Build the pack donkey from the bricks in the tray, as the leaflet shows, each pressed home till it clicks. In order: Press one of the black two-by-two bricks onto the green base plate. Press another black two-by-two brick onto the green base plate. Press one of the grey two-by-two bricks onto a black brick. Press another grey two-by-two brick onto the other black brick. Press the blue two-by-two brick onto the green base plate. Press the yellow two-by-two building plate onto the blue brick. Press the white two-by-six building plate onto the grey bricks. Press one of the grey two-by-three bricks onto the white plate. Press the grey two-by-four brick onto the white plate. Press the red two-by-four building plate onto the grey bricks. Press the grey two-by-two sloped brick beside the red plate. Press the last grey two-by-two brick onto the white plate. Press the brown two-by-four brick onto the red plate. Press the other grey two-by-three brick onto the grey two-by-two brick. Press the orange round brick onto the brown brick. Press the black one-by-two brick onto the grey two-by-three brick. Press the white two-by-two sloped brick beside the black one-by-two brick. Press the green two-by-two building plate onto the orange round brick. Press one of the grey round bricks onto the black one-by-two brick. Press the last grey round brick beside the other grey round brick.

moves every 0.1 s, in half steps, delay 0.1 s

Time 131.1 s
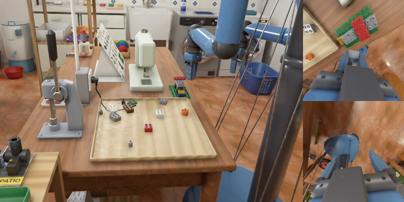C526 R623623604500600500574500568094e675557544 L555626581500600499567500574030e571564501

L467488561500566500500
L455486558500564500500
L451486553500562500500
L455490548501556502500
L468504534501540502500
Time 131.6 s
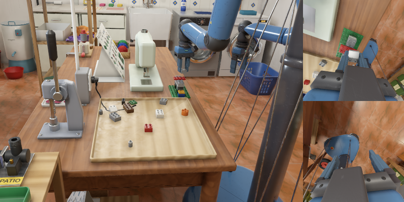C526 R623623604500600500574500568094e675557544 L545623597501600499597500522030e566562518

L482516520500522500500
L493512507500510500500
hold
hold
hold
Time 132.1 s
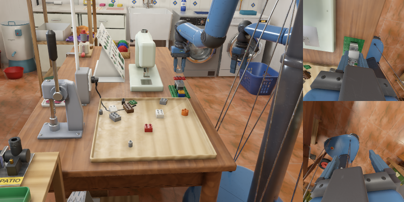C526 R623623604500600500574500568094e675557544 L541625600500600499600500507030e564560524

hold
L500512500
L500524500
L500524500
L499516498
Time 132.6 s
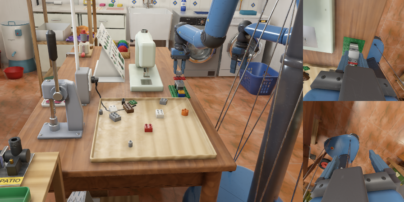C526 R623623604500600500574500568094e675557544 L541628600500600499600500507030e564560524

L501512497
L501510497
hold
L500504500
hold
hold
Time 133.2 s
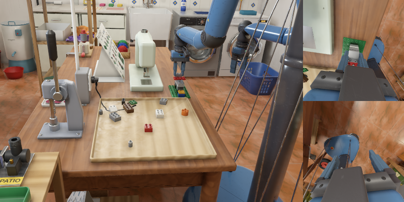C526 R623623604500600500574500568094e675557544 L541631600500600500600500507030e564560524

L500508500
L500512500
L500516500
L500516500
hold
hold
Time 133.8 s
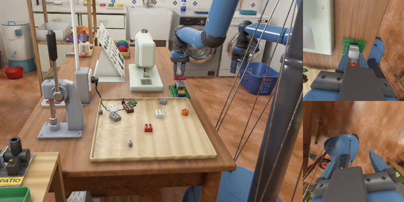C526 R623623604500600500574500568094e675557544 L541631600500600500600500507030e564560525

hold
L499508498
L499502498500500500510
L500500500
hold
hold
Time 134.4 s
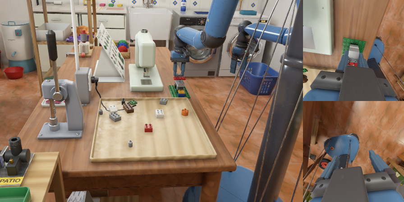C526 R623623604500600500574500568094e675557544 L541631600500600500600500507030e564560524

L500496500
L500476500
L498458494501500502503
L487454467500506500500
L474460438500514500500
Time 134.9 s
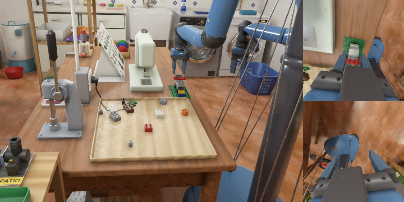C526 R623623604500600500574500568094e675557544 L541627600500600500600500507043e564561523

L463476414500520500500
L457496396500524500500
L455506388500524500500
L454508391500524500500
L455520395498524501500
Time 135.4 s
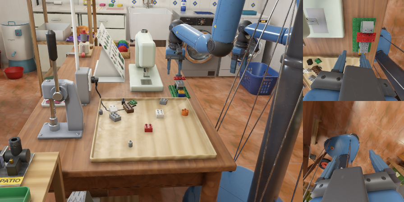C526 R623623604500600500574500568094e675557544 L531622576500600501599500489043e568564505

L458534400498524501500
L464546413498520501500
L470554428498516501500
L483550454498510501500
L491540477500506500500
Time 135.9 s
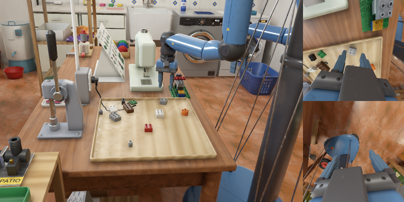C526 R623623604500600500574500568094e675557544 L521630553500600501596500471043e576564494

L496522491
hold
L500500500
hold
L500504500
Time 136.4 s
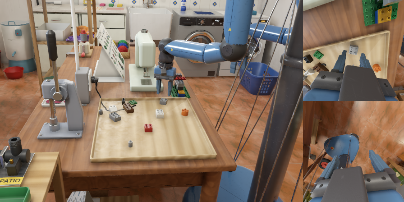C526 R623623604500600500574500568094e675557544 L519636548500600501594500467043e576564494

L500524500498498501500
L500544500
L500548500
L500540500
L500524500
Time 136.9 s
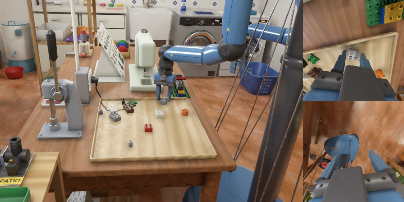C526 R623623604500600500574500568094e675557544 L519645549500600500595500468043e575564495

hold
hold
L500498500500500500476
hold
hold
hold
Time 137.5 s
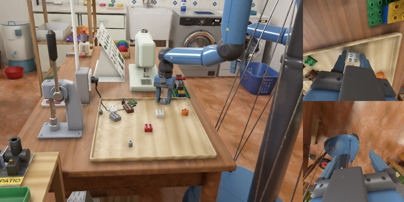C526 R623623604500600500574500568094e675557544 L519647548500600500595500468038e574564496

hold
hold
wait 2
L500478500
L502454503
L513436515500494500500
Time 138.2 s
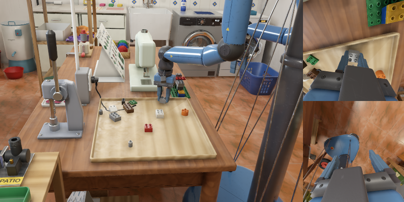C526 R623623604500600500574500568094e675557544 L519644549500600500595500468030e575564496

L527424532500488500500
L539420553500482500500
L549428568499476498500
L557446580499470498500
L561464585502468499500
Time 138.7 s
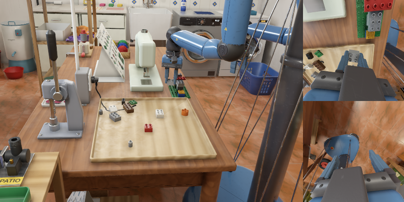C526 R623623604500600500574500568094e675557544 L527626559499600500598501481030e574564495

L561484582502470499500
L555500574501474497500
L537512550501482497500
L519520528502490499500
L508516512
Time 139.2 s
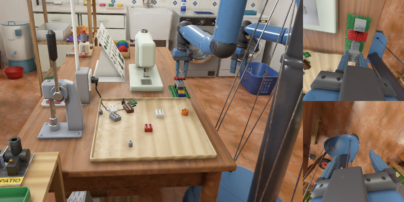C526 R623623604500600500574500568094e675557544 L542623579500600500600500506030e570564504

L504506502500498500500
hold
hold
L497514499
L497526499500502500500
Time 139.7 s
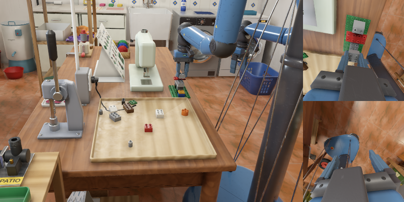C526 R623623604500600500574500568094e675557544 L543625580500600500600500508030e569564505

L500524500
L500516500
L500514500
L500512500
hold
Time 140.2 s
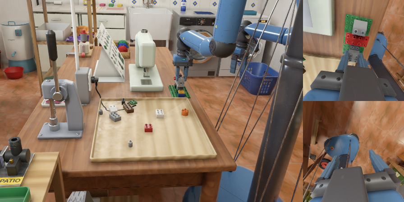C526 R623623604500600500574500568094e675557544 L543630580500600500600500507030e569564505

hold
hold
L502502499
L502498499
L502502499
L502506499
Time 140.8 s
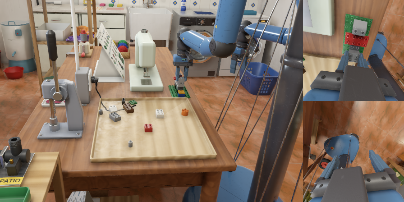C526 R623623604500600500574500568094e675557544 L543630580500600500600500507030e569564505

L502508499
L502514499
L502516499
L502516499
hold
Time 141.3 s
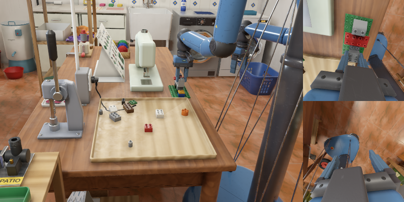C526 R623623604500600500574500568094e675557544 L543631580499600500600501507030e569564505

hold
hold
L501508497
L501502497499500498510
hold
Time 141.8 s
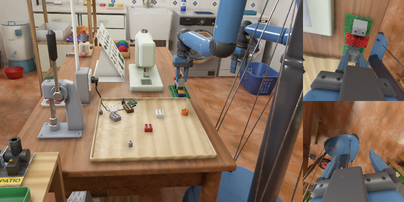C526 R623623604500600500574500568094e675557544 L543631580500600500600500507030e569564505

hold
L502500499
L500494500
L500474500
L494454495500502500535
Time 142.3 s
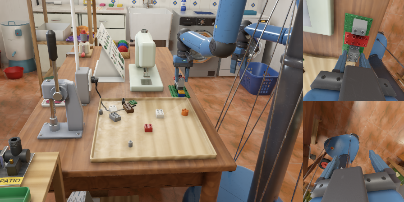C526 R623623604500600500574500568094e675557544 L543631580500600500600500507040e569564505

L465456473500518500500
L435474448500536500500
L412496429500548500500
L402512421500554500500
L398520419500556500500
